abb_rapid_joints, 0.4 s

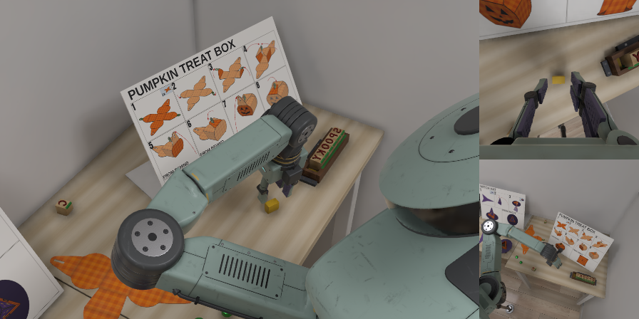R joints -53 108 76 132 81 82 -78, 610 -114 69, 24 -7 -97, -7 -100 6, 42. Torso joints 570. Base. Camera -75 479 1021, 58 -43 -69, -59 -80 0
MoveAbsJ [-53.4,107.5,76.4,131.8,81.2,81.7,-77.6], vmax, fine, tool0;
g_MoveTo 41.6;
Set_torso [570.4];
Set_base [0.0,0.0,0.0];

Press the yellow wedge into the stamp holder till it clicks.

MoveAbsJ [-46.3,106.1,83.2,121.3,72.9,87.0,-71.6], vmax, fine, tool0;
Set_base [-0.1,-0.1,0.0];
